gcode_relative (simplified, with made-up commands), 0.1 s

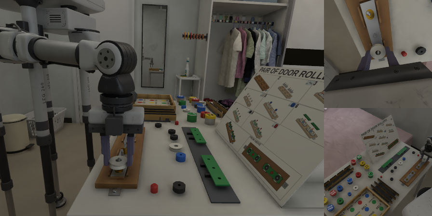R 612 -434 47, 0 1 -100, 96 27 0, 41. Base. Camera 792 -794 274, -22 94 -25, 97 23 4

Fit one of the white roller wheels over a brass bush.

G91 G1 X0.0 Y0.0 Z-1.5 A0.0 B0.0 C0.0 S30.9
